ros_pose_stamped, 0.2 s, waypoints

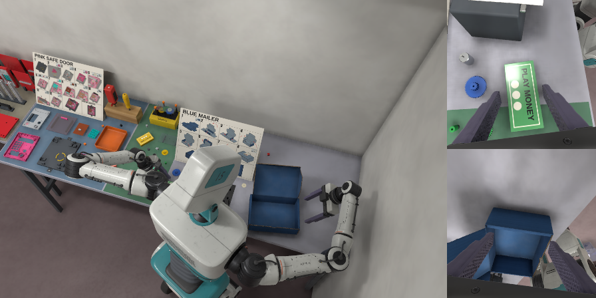R 495 -234 134, -30 40 -87, -80 -59 0, 100. L 189 390 20, 19 -36 -91, -88 -48 0, 76. Base. Camera -284 -373 1696, 41 34 -84, 66 -75 2
right_pose: {position: {x: 0.4948, y: -0.2336, z: 0.1343}, orientation: {x: -0.863, y: 0.435, z: 0.230, w: 0.115}}
right_gripper: {position: 0.0999}
left_pose: {position: {x: 0.1885, y: 0.3900, z: 0.0202}, orientation: {x: 0.841, y: -0.499, z: 0.178, w: 0.108}}
left_gripper: {position: 0.0759}
base: {forward: 0.0000, left: 0.0000, turn_left: 0.000}

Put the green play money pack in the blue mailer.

right_pose: {position: {x: 0.4946, y: -0.2338, z: 0.1344}, orientation: {x: -0.863, y: 0.435, z: 0.230, w: 0.115}}
left_pose: {position: {x: 0.1886, y: 0.3902, z: 0.0207}, orientation: {x: 0.842, y: -0.499, z: 0.177, w: 0.108}}
left_gripper: {position: 0.0359}
